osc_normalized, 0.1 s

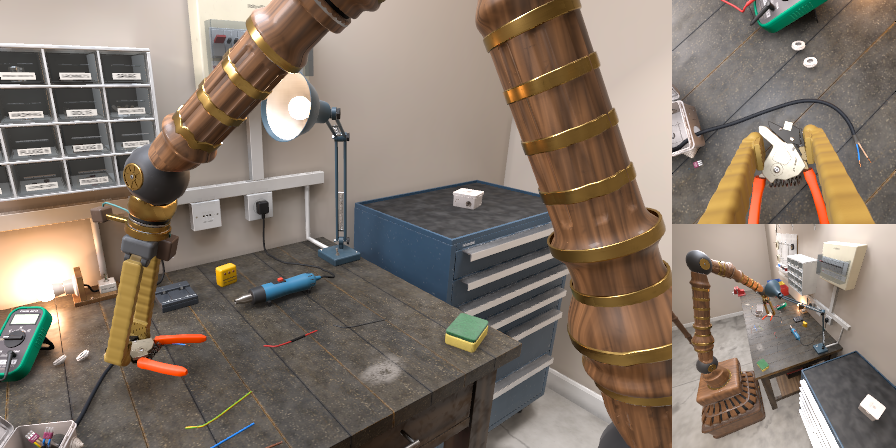R 674 497 951, 18 23 -96, 80 -61 0, 53. Camera -90 569 1401, 78 -53 -32, -56 -83 0

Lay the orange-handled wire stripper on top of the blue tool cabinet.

[0.001, 0.002, 0.014, 0.000, 0.000, 0.000, 0.57]
